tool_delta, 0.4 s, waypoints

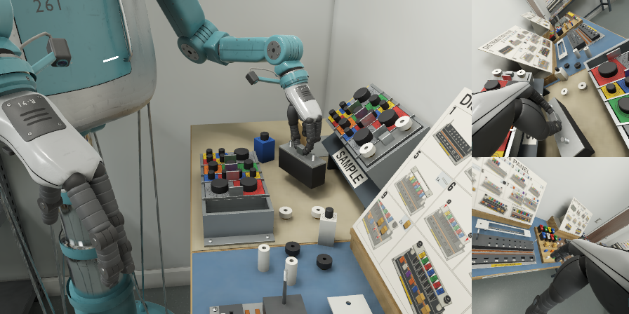R -147 240 302, 0 100 0, 77 0 -64, 96, tips 15 -12 123, 21 106 124, 4 106 125. L 146 405 826, 0 100 0, -52 0 86, 6, tips 15 -33 124, 15 -63 125, 7 -43 69. Base. Camera 512, 0 46 89, 100 1 0

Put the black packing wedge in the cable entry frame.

R500500500 L537488441499500482494t504470486i506530486m500500496 B500500500
